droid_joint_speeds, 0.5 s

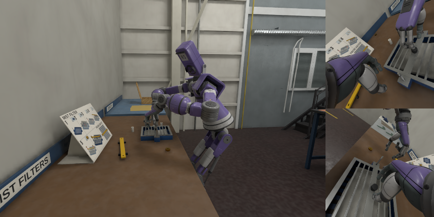R joints 100 32 -88 112 74 -52 5, 418 54 100, 0 1 -100, 23 97 1, 43, tips 15 18 124, 24 76 125, 6 75 125, -10 40 66. L joints 56 69 -32 122 71 -64 9, 457 238 127, 0 0 -100, -83 56 0, 42, tips 15 -18 124, 24 -75 125, 6 -75 125, -10 -40 66. Torso joints 446. Base. Camera 483 1318 465, -9 -98 -19, -100 9 0

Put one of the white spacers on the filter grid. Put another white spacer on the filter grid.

[-0.01, 0.46, -0.03, 0.32, 0.08, 0.07, -0.15, 0.55, 0.000, 0.000, 0.000, 0.000, 0.000, 0.000, 0.000, 0.000, 0.000, 0.000, 0.000, 0.000, 0.43, -0.76, -0.35, -0.40, -0.36, -0.28, 0.02, 0.56, 0.000, 0.000, 0.000, 0.000, 0.000, 0.000, 0.000, 0.000, 0.000, 0.000, 0.000, 0.000, 0.001, 0.000, 0.000, 0.000]
